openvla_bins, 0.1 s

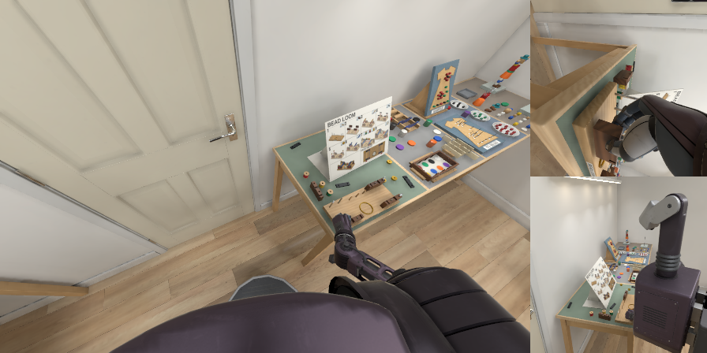R 328 186 709, 74 8 67, -39 -76 52, 13, tips 13 25 104, 20 51 105, 5 51 106, -8 36 47, -19 35 43. Base. Head -8 55. Camera 749, 0 -57 -82

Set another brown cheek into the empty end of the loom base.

128 129 129 128 128 128 0 128 128 128 128 128 128 128 128 128 128 128 128 128 128 128 128 128 128 128 128
